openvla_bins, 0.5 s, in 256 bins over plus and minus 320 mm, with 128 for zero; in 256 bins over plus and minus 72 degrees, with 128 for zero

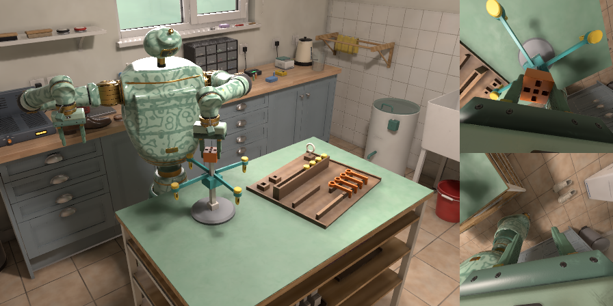R -592 -46 1451, 0 88 48, -95 16 -28, 60. L -68 6 1379, 1 88 47, -99 -6 13, 47. Base. Camera 904, -1 -88 -47

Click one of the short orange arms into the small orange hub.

128 128 128 128 128 128 139 128 127 128 128 128 128 153 128 128 128
